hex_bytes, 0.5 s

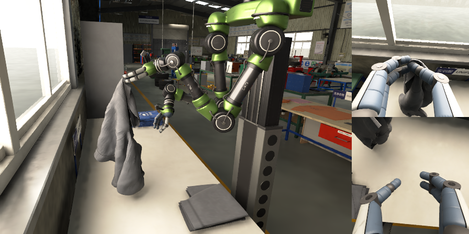R -87 463 1323, -40 91 -13, -51 -11 85, 39, tips 0 -29 145, 12 28 147, -12 28 147. L -218 136 1054, -88 36 -32, -32 5 94, 0, tips 0 3 140, 12 -8 145, -12 -6 144. Base. Camera 746, 1 28 96, 100 -3 0

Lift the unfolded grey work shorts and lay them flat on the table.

800800800800800800AEF800800800800800800800800800A138BA71079B9927ACFFF800800800800800800800800800800800800
